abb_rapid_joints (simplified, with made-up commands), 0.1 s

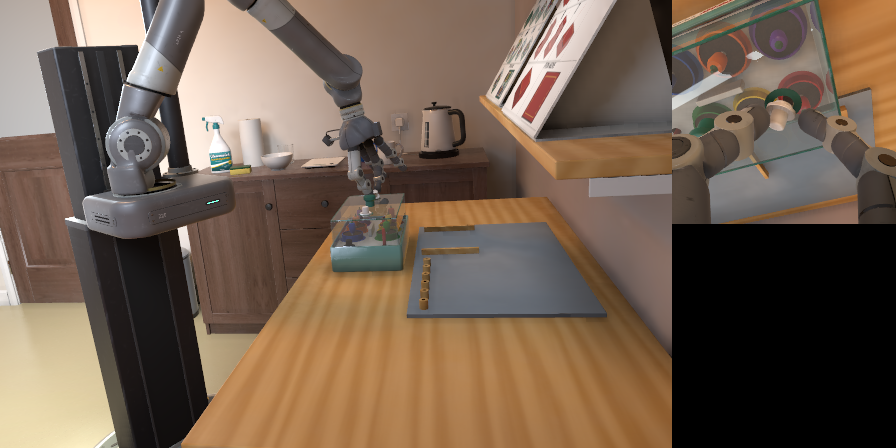R joints -54 22 11 113 -29 44 -34, 323 460 154, 17 9 -98, -17 98 6, 22, tips 0 -24 176, 30 116 165, 0 22 179, -30 125 157. Torso joints 703. Base. Camera 1184 -564 422, -67 69 -26, 73 68 -9
MoveAbsJ [-53.9,21.9,11.2,113.1,-28.8,44.0,-33.9], v10, fine, tool0;
g_MoveTo 22.2;
Set_thumb [0.0,-23.6,176.2];
Set_index [30.3,115.7,164.6];
Set_middle [0.0,21.9,178.7];
Set_ring [-30.3,124.9,156.7];
Set_torso [702.7];
Set_base [0.0,0.0,0.0];

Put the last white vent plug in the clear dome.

MoveAbsJ [-48.5,24.3,14.5,108.9,-23.5,50.3,-44.2], v300, fine, tool0;
g_MoveTo 22.0;
Set_thumb [0.0,-23.2,176.2];
Set_index [30.3,120.7,160.0];
Set_middle [0.0,21.3,178.7];
Set_ring [-30.3,124.6,157.0];
